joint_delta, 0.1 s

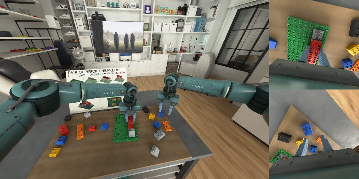R joints 95 49 -98 93 -87 86 79, 495 -261 73, -1 0 -100, -59 -81 0, 44. L joints 98 0 -109 70 -76 74 63, 492 -47 40, 0 -1 -100, -5 -100 0, 31. Torso joints 311. Base. Camera 117 -14 464, 86 -13 -50, -15 -99 0

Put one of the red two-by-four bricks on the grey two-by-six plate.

R499497500494501501497500 L484496491490494490496470 T499 B500500500
